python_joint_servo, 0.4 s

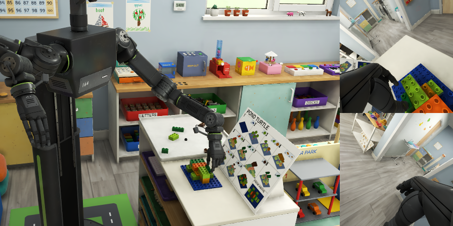R joints 56 139 -60 144 83 -44 46, 277 -442 421, -1 0 -100, 92 -39 -1, 81, tips 13 -10 103, 18 89 104, 3 90 105, -11 90 102, -24 88 86. L joints 34 29 -37 64 62 -59 -36, 554 215 71, -15 4 -99, -68 72 14, 23, tips 13 -15 104, 13 -63 105, 5 -37 59, -9 -34 52, -18 -33 47. Torso joints 838. Base. Camera 1013 -1094 910, -42 82 -40, 88 47 5
right.servo_j([0.971, 2.428, -1.054, 2.514, 1.441, -0.763, 0.809])
right.gripper.move(0.081)
right.move_thumb(0.013, -0.010, 0.103)
right.move_index(0.018, 0.089, 0.104)
right.move_middle(0.003, 0.090, 0.105)
right.move_ring(-0.011, 0.090, 0.102)
right.move_little(-0.024, 0.088, 0.086)
left.servo_j([0.586, 0.504, -0.652, 1.110, 1.090, -1.034, -0.635])
left.gripper.move(0.023)
left.move_thumb(0.013, -0.015, 0.104)
left.move_index(0.013, -0.063, 0.105)
left.move_middle(0.005, -0.037, 0.059)
left.move_ring(-0.009, -0.034, 0.052)
left.move_little(-0.018, -0.033, 0.047)
torso.move(0.838)
base.move(0.000, 0.000, 0.000)

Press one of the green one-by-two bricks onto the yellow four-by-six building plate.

right.servo_j([0.970, 2.427, -1.054, 2.514, 1.439, -0.763, 0.811])
left.servo_j([0.537, 0.518, -0.641, 1.190, 1.050, -0.938, -0.631])
left.gripper.move(0.022)
left.move_thumb(0.012, -0.015, 0.105)
left.move_index(0.012, -0.063, 0.105)
left.move_middle(0.005, -0.036, 0.062)
left.move_ring(-0.009, -0.034, 0.055)
left.move_little(-0.017, -0.033, 0.049)
